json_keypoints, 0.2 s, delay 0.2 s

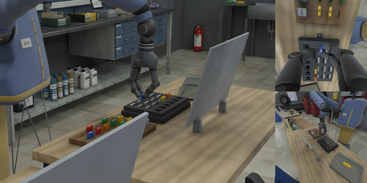R 707 -123 112, -4 0 -100, -96 26 4, 5, tips 0 -15 176, 15 14 178, -15 13 178. Base. Camera 1141 -1853 624, -25 93 -27, 97 26 1
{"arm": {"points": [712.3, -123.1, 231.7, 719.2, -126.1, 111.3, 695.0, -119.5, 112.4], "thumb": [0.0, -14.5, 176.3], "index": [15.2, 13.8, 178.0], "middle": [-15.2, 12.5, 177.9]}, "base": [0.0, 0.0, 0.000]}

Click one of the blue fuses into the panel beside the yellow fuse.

{"arm": {"points": [746.4, -55.9, 222.3, 750.9, -57.6, 102.0, 731.6, -52.3, 102.9], "thumb": [0.0, -9.9, 174.7], "index": [15.2, 9.7, 176.7], "middle": [-15.2, 8.2, 176.1]}}
